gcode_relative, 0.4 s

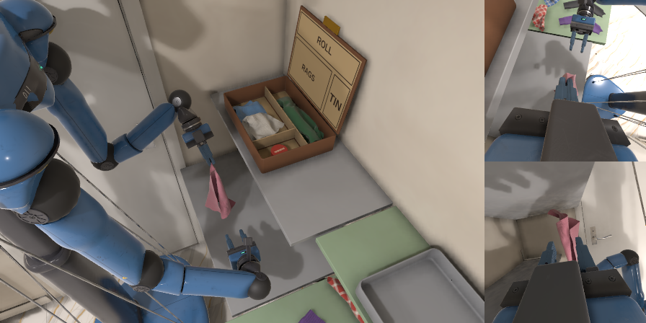R 426 -128 169, 1 94 -34, -100 1 0, 40. L 426 75 349, 17 -66 -73, -99 -9 -14, 2. Base. Camera 303 -669 1196, 20 63 -75, 93 -36 -5

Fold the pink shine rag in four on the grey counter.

T1 G91 G1 X-6.0 Y11.5 Z-4.7 A0.4 B0.0 C-2.0 S40.2
T2 G91 G1 X-0.8 Y-0.2 Z1.2 A2.2 B-7.3 C-8.7 S5.6
